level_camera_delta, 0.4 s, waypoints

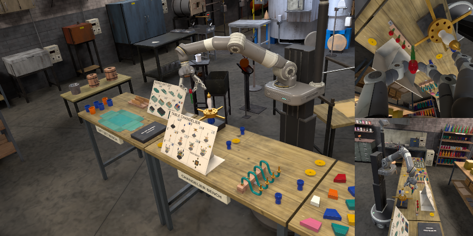R -12 748 1862, 8 97 -25, 99 -6 10, 16, tips 0 -23 175, 30 95 176, 0 17 176, -30 99 175. Base. Camera 1958, -6 46 89, 99 14 0

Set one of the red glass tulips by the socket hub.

R573520557500512501485t500522490i500500500m500467483r500500500 B500500500
